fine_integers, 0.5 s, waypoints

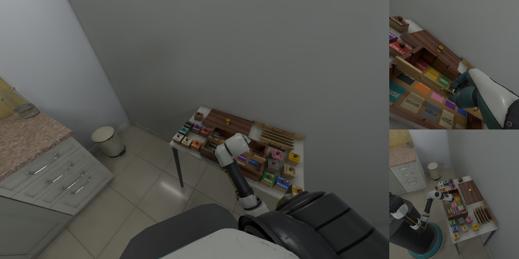R 370 -379 111, 5 -10 -99, 63 -77 11, 0, tips 15 40 124, 25 54 125, 5 55 125, -10 40 61, -19 35 58. Base. Camera 64 -32 699, 64 -23 -74, -35 -94 0
37001,-37854,11110,28524,10124,190,0,1475,4047,12441,2512,5434,12476,540,5489,12507,-954,4005,6143,-1907,3514,5830,0,0,0

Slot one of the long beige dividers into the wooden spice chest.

36890,-37515,9884,28402,10111,-30,0,1992,7543,10575,2067,4021,11828,499,3930,11666,-973,4022,6171,-1838,3516,5844,4,-8,4
